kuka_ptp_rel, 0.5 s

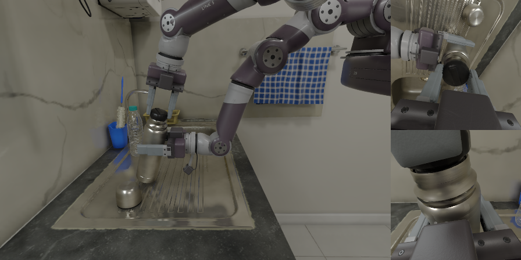R joints -5 91 24 45 4 -73 -11, 698 -145 140, 100 2 4, 1 -99 16, 70. L joints -29 83 -5 30 -1 54 127, 643 -130 238, 29 -15 -95, 95 16 26, 47. Torso joints 906. Camera 521 457 364, 4 -95 -30, -100 -3 -3

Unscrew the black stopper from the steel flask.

R: GRIP(59.9)
L: PTP_REL {A1 0.01, A2 0.33, A3 -0.20, A4 -0.40, A5 0.12, A6 0.46, A7 4.75}
L: GRIP(63.7)
